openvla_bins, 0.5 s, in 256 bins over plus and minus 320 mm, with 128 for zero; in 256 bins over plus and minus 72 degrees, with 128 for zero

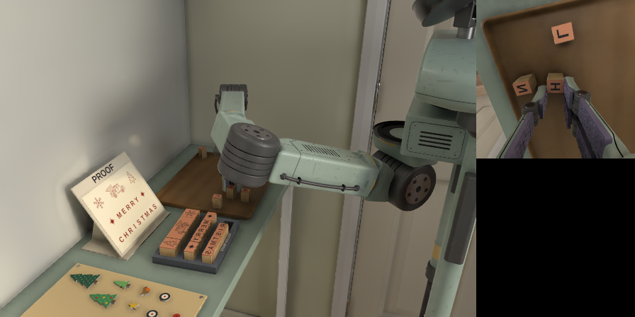R -12 70 1259, 0 91 42, -87 -20 44, 21. Base. Camera 633, 0 -91 -42

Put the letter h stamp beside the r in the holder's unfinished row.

128 119 124 128 128 128 0 128 128 128
